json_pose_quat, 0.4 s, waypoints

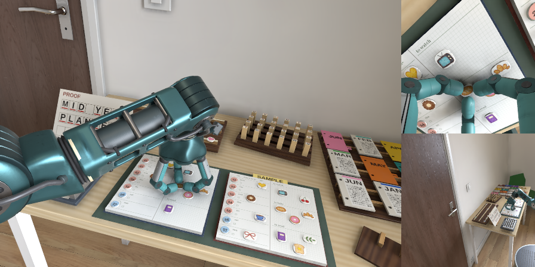R 367 -192 8, 0 0 -100, -93 -36 0, 16, tips 0 -16 136, 14 8 136, -13 8 136. Base. Camera -62 -282 410, 85 11 -51, 18 -98 8
{"arm": {"position": [0.367, -0.192, 0.008], "rotation": [0.001, 0.823, -0.568, 0.000], "gripper": 0.016, "thumb": [0.000, -0.016, 0.136], "index": [0.014, 0.008, 0.136], "middle": [-0.013, 0.008, 0.136]}, "base": [0.000, 0.000, 0.000]}

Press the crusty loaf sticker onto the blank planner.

{"arm": {"position": [0.367, -0.192, 0.007], "rotation": [0.001, 0.822, -0.569, 0.001], "gripper": 0.018, "thumb": [0.000, -0.018, 0.136], "index": [0.015, 0.009, 0.136], "middle": [-0.014, 0.009, 0.136]}}
